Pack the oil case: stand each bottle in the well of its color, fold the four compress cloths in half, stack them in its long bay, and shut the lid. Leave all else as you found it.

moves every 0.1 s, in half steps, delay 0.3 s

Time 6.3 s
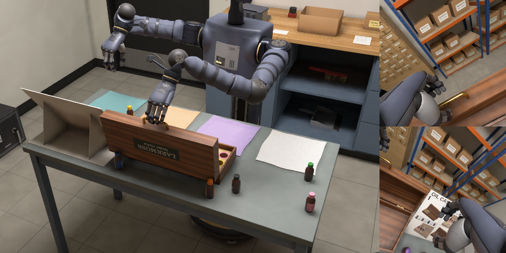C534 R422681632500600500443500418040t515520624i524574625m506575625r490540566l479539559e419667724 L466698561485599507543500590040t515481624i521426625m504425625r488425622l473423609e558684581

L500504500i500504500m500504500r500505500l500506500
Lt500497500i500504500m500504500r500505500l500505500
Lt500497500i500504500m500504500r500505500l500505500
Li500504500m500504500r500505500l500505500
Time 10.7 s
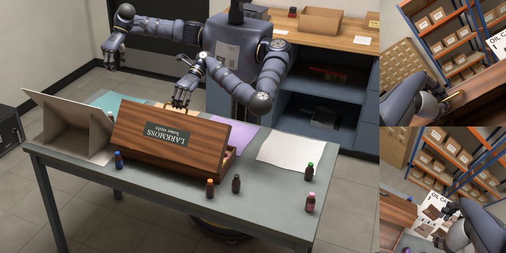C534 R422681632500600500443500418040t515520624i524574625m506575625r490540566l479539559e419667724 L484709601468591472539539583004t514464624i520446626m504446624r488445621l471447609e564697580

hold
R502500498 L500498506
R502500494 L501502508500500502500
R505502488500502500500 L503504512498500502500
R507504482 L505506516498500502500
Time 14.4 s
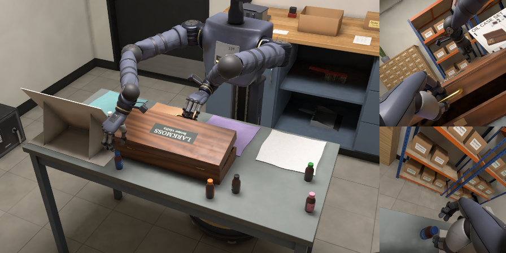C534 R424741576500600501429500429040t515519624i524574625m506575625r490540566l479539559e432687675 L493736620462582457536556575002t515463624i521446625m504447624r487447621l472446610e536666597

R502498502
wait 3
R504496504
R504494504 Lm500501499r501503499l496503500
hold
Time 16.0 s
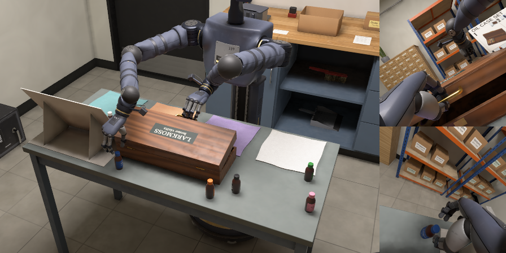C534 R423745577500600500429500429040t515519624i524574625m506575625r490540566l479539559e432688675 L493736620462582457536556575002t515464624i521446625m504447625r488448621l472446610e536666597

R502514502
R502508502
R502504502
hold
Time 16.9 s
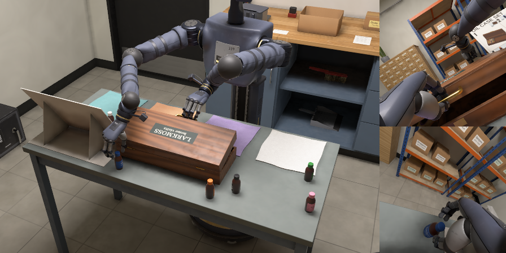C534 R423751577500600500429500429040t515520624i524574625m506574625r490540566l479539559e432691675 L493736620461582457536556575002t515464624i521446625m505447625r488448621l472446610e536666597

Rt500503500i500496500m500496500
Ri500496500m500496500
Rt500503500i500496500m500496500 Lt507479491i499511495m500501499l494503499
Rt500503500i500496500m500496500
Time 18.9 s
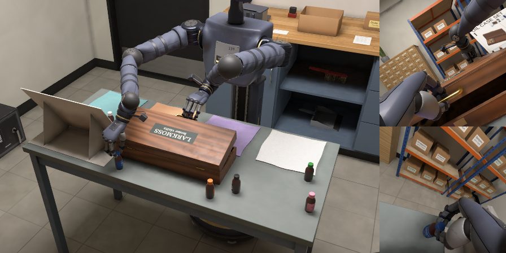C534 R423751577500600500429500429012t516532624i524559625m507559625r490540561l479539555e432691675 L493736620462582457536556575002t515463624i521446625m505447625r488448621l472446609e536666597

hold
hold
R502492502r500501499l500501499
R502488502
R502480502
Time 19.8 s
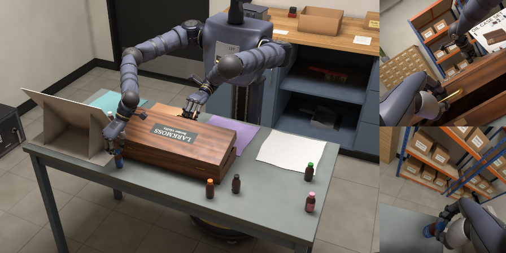C534 R423748577500600500429500429012t516531624i524559625m506559625r490541557l478541551e432690675 L493736620462582457536556575002t515463624i522446625m505447625r488448621l472446609e536666597

R514444499
R518436497
R522430498
R524424500
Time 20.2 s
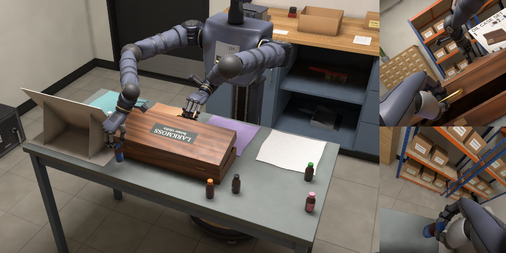C534 R424739577500600500429500429012t516531624i524559625m506559625r490543556l478542551e431686675 L493736620462582457536556575002t515463624i522446625m504446625r488448621l472446609e536666597

R522422502
R520420503
R518420505
R515420511
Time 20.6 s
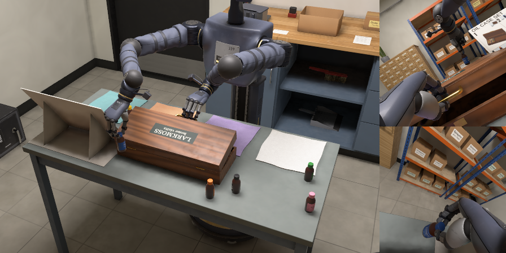C534 R429724576500600500429500429012t516531624i524559625m506559625r490543556l478542551e432679674 L493736620462582457536556575002t515463624i522446625m504446625r488448621l472446609e536666597

R513418515
R509418517
R509420519
R508422523
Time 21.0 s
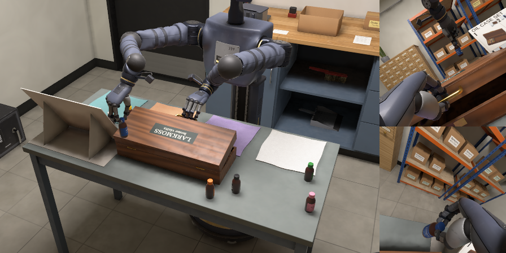C534 R432707577500600500429500429012t516531624i524559625m506559625r490543556l478542551e433671673 L493736620462582457536556575002t515463624i522446625m504446625r488448621l472446609e536666597

R508424529
R505430542
R504440554
R503456566 Lt507479492m501501500r500503498l492503499
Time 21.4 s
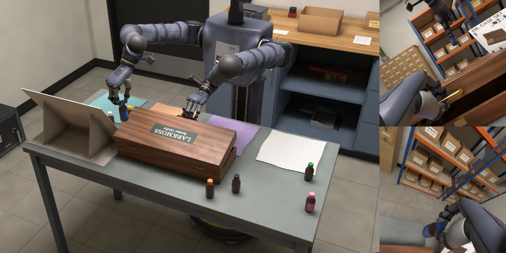C534 R434691581500600500429500429012t516531624i524559625m506559625r490543556l478542551e433663675 L493736620462582457536556575002t516463624i522446625m504446625r488448621l473446609e536666597

R503472576
R500484580e470510560
R500494580e472512560
R499500576
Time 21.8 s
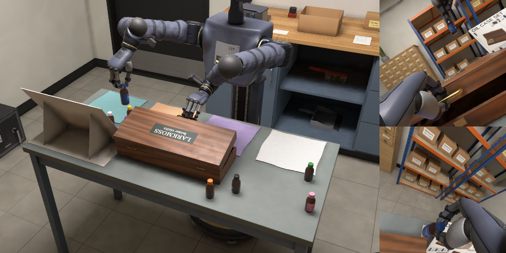C534 R434680592500600500429500429012t516531624i524559625m506559625r490543556l478542551e430657682 L493736620462582457536556575002t516463624i522446625m504446625r488448621l472446609e536666597

R499500570
R500502562
R500500552
R501498542
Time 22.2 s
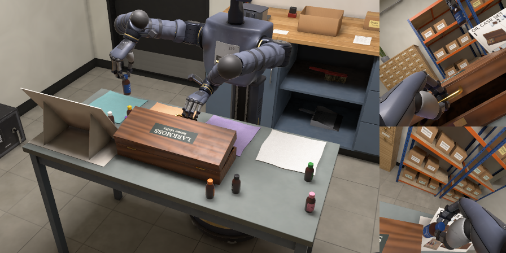C534 R434679609500600500429500429012t516531624i524559625m506559625r490543556l478542551e424659696 L493736620461582457536556575002t516463624i522446625m505446625r487448621l472446609e536666597

R502498534
R500500524
R501500516
R501498510
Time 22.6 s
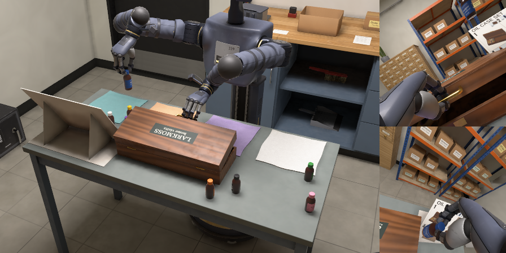C534 R434679619500600500429500429012t516531624i524559625m506559625r490543556l478542551e421660705 L493736620461582457536556575002t516463624i522446625m505446625r487448621l472446609e536666597

hold
hold
hold
L500492506
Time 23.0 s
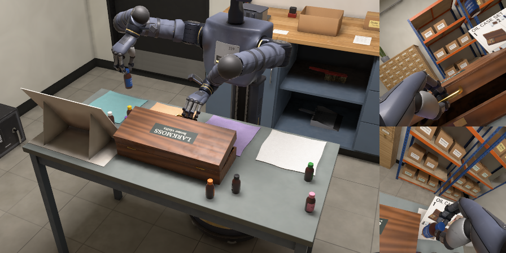C534 R434679621500600500429500429012t516531624i524559625m506559625r490543556l478542551e421661708 L493736620461582457536556575002t516463624i522446625m505446625r487448621l472446609e536666597

L498488504e507502492
L498480502504498500500e517502483
L496474498e521496481
L494468494504500500500
L493462491506500500500
L491456487506498500500
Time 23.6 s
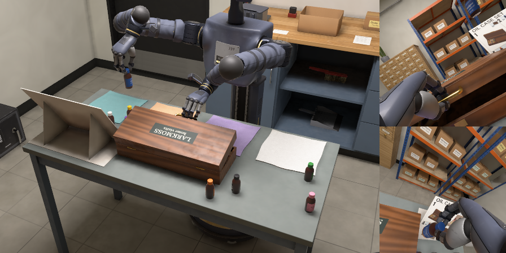C534 R434679621500600500429500429012t516531624i524559625m506559625r490543556l478542551e421661708 L493735620462582458536555575002t516463624i522446625m505446625r487448621l472446609e538666595

L489452483506498500500
L487450479508500499500
L486450477508500499500e545460483
L486450475506498498500e541462487
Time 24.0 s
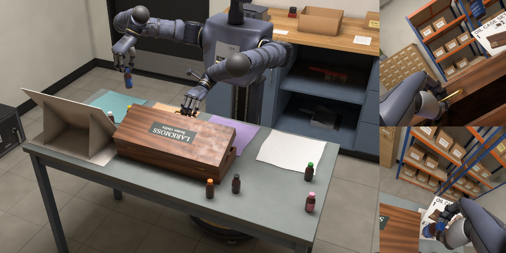C534 R434679621500600500429500429012t516531624i524559625m506559625r490543556l478542551e421661708 L491729617463584461537552577002t516463624i522446625m505447625r487448621l472446609e544661592

L484452473506498498500i498510496m500501499r501502499l494504499e541468487
L484454471508498501500e543472487
L482454469508498501500
L482458467508498499500t505481492l496505499
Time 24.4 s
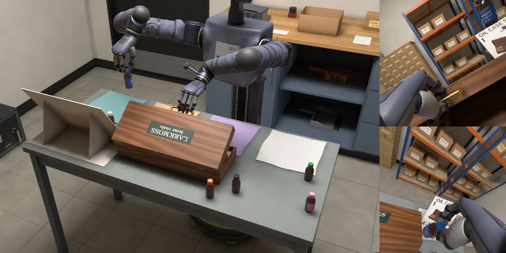C534 R434679621500600500429500429012t516531624i524559625m506559625r490543556l478542551e421661708 L489720611465587465538547580001t516463624i522446625m505447625r487448621l471445609e553654588

L482458465506498498500
L481460463508498499500
L481458461510498499500l498506499
L481460459512498497500e532488494
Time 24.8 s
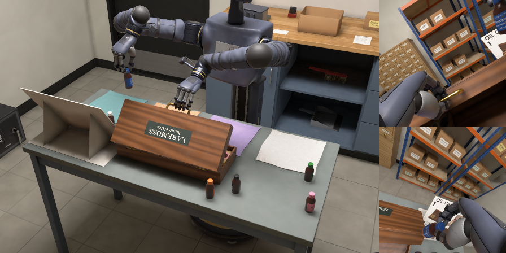C534 R434679621500600500429500429012t516531624i524559625m506559625r490543556l478542551e421661708 L485713604468590471539541582001t517463624i521446625m505447625r488447621l470445609e562649585

L481464459512498497500e528488496
L481466459510498497500e520494497
L479468456510498497500e514498497
L479470454512498499500t503481493r500502499l499505498e512500497
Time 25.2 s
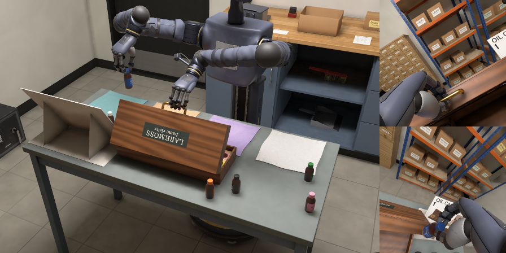C534 R434679621500600500429500429012t516531624i524559625m506559625r490543556l478542551e421661708 L481707596471593477541533585001t517463624i521446625m505447625r488448621l470446610e569648583

L479472454512498499500e508500499
L479476454510496497500l500505498e502502498
L479480454510496497500e496504500
L479482454510498497500t502480492i500509497l502505498e494504500
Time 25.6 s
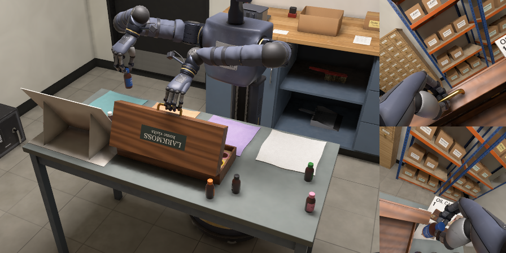C534 R434679621500600500429500429012t516531624i524559625m506559625r490543556l478542551e421661708 L477703587475596486542524587001t517463624i521446625m505447625r488448621l470446610e572648582

L481486457510498497500e490508499
L481488459510498497500m500501500l504506498e486508501
L483490461508498497500e486508501
L484492465508498497500e484506503
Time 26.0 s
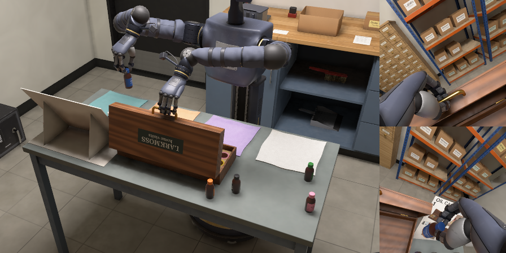C534 R434679621500600500429500429012t516531624i524559625m506559625r490543556l478542551e421661708 L472701577478597494543515589002t517464624i521446625m505446625r488447621l469446610e572649581

L486494469506498496500t501480492i499509496l504506498e484506503
L490494473504496498500l505506498e486506503
L492494477504496498500e490508501
L493494483504498498500e488502503
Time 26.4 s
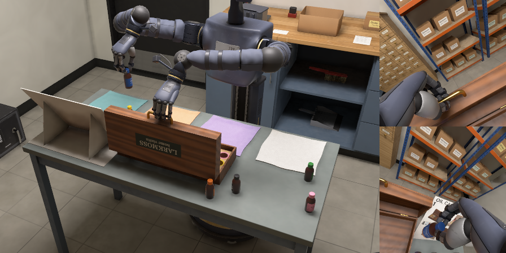C534 R434679621500600500429500429012t516531624i524559625m506559625r490543556l478542551e421661708 L468701568482598502543506590003t517464624i522446626m504446625r488447621l470447610e569652581

L495494486l505506497
L497494490502498500500
L498492494t500479491l505506497
L500492498r500502499
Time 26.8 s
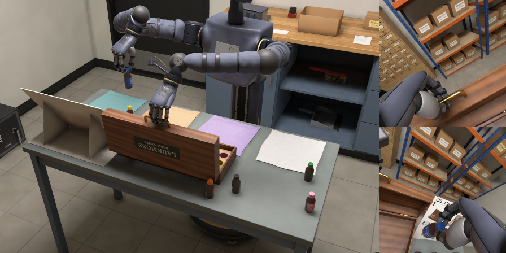C534 R434679621500600500429500429012t516531624i524559625m506559625r490543556l478542551e421661708 L466702563484599506543501590003t517464624i521446625m504446625r488447621l471447610e566654581

Ll505505498
Li499508497l504504498
hold
L502498502t500483494i499506497l502503499
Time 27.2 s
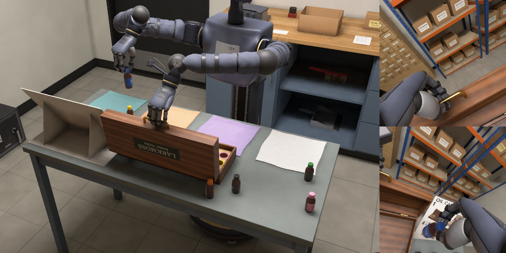C534 R434679621500600500429500429012t516531624i524559625m506559625r490543556l478542551e421661708 L465702562484598507543500590004t516465624i521446625m504446625r487447621l473448609e566654581

Lt500494499i500502499m500501500r500501500l500501500
Lt500501500i500499500m500499500r500499500l500499500
Lt500502500i500498500m500498500r500498500l499498500
Lt500503500i500497500m500496500r500496500l500497500
Lt500504500i500496500m500495500r500496500
Lt500510500i500487500m500487500r500489500l500487500
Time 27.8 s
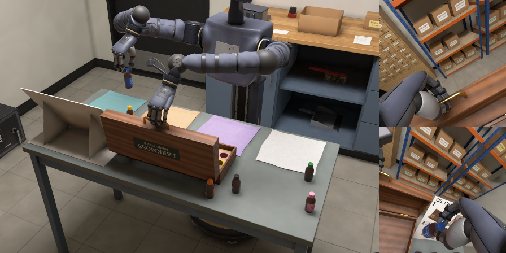C534 R434679622500600500429500429012t516531624i524559625m506559625r490543556l478542551e421661708 L465701562484598507543501590007t516467625i521445626m504446626r487446622l473447609e566654581

L500502500t499510500i500485500m500487500r500484500l500481500
Lm500488500r500487500l500485500
Ll500491500
hold
